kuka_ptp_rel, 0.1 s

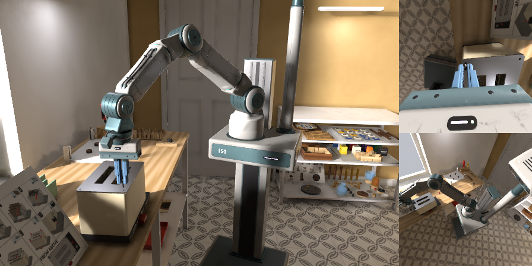R joints 35 48 20 80 -19 55 151, 619 -232 219, 0 0 -100, 32 -95 0, 8. Torso joints 598. Base. Camera 1325 303 623, -89 -36 -29, -38 92 1

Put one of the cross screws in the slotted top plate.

PTP_REL {A1 -0.03, A2 0.27, A3 -0.13, A4 0.04, A5 -0.03, A6 -0.31, A7 -0.03}
GRIP(0.0)
